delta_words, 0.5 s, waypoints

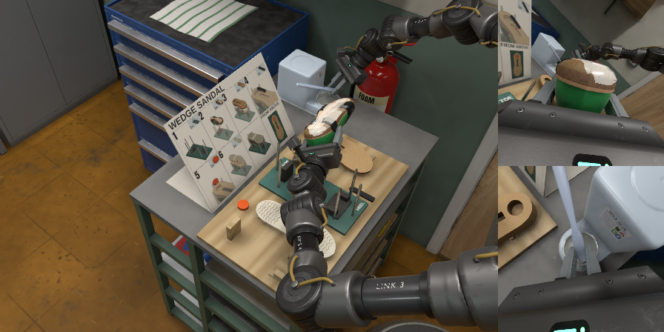R 283 1005 1257, -54 84 -6, -39 -19 90, 17. L 196 855 881, 31 6 95, 85 -47 -25, 73. Base. Camera 1096, 0 74 67, 100 0 0

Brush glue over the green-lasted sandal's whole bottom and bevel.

R left 2 down 39 near 2 tipaway 0 close 17 L up 1 tipaway 1 close 8 B500500500
